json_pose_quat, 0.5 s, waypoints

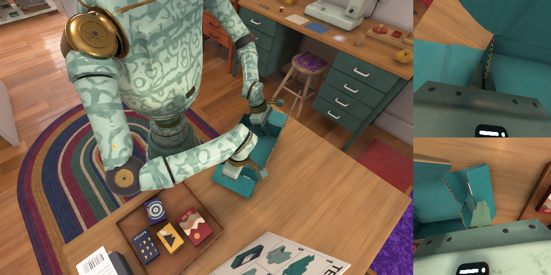R 422 -161 78, 0 7 -100, 2 -100 -7, 0. L 446 127 18, 51 0 -86, 0 -100 0, 2. Base. Camera 523 -515 746, -31 52 -79, 86 51 0
{"right": {"position": [0.422, -0.161, 0.078], "rotation": [0.037, -0.999, -0.012, 0.000], "gripper": 0.000}, "left": {"position": [0.446, 0.127, 0.018], "rotation": [0.001, 0.965, -0.002, 0.263], "gripper": 0.002}, "base": [0.000, 0.000, 0.000]}

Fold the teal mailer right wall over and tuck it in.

{"right": {"position": [0.421, -0.121, 0.072], "rotation": [0.049, -0.999, -0.011, 0.000]}, "left": {"position": [0.445, 0.128, 0.010], "rotation": [0.002, 0.963, -0.002, 0.268], "gripper": 0.000}}
